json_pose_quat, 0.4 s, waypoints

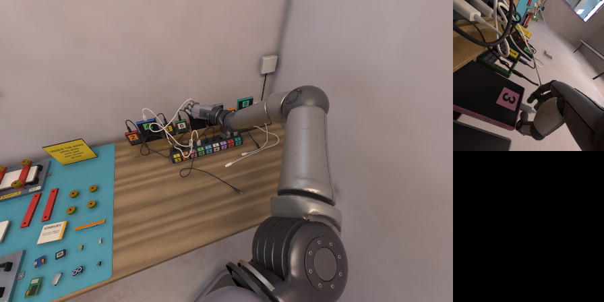R 630 -391 1020, 90 -36 -23, 42 87 27, 10, tips 13 24 91, 14 56 92, 6 37 59, -8 35 52. Base. Head -45 51. Camera 105 -56 1488, 45 -44 -78, -70 -71 0
{"arm": {"position": [0.630, -0.391, 1.020], "rotation": [0.620, 0.255, 0.741, -0.030], "gripper": 0.010, "thumb": [0.013, 0.024, 0.091], "index": [0.014, 0.056, 0.092], "middle": [0.006, 0.037, 0.059], "ring": [-0.008, 0.035, 0.052]}, "base": [0.000, 0.000, 0.000], "head": [-0.781, 0.892]}

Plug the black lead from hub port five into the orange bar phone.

{"arm": {"position": [0.600, -0.377, 1.032], "rotation": [0.615, 0.252, 0.747, -0.029], "thumb": [0.014, 0.024, 0.091], "index": [0.014, 0.054, 0.091], "middle": [0.005, 0.036, 0.063], "ring": [-0.008, 0.034, 0.056]}, "head": [-0.778, 0.892]}
